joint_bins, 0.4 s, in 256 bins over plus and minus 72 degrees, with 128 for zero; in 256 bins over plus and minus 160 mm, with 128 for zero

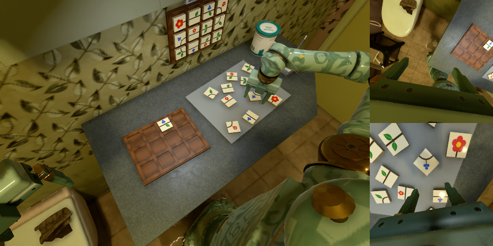R joints 64 96 -64 120 -122 100 70, 336 -462 76, 0 -1 -100, -97 -26 0, 66. L joints 134 43 -103 92 163 -128 95, 464 238 319, 0 0 -100, 0 -100 0, 110. Torso joints 342. Base. Camera 244 69 682, 33 -35 -88, -74 -67 -1

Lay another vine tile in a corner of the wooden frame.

125 148 115 119 144 106 131 152 128 128 128 128 128 128 128 255 128 128 128 128
